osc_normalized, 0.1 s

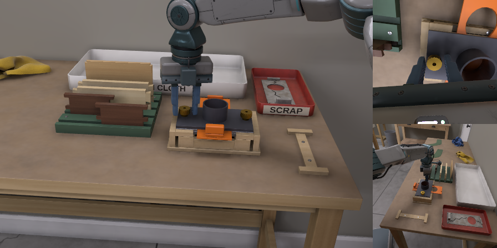R 639 171 76, 1 0 -100, -15 -99 0, 34. Camera -186 422 496, 84 -26 -47, -29 -96 2

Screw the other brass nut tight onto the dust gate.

[0.000, 0.000, 0.000, 0.000, 0.000, -0.347, 0.72]
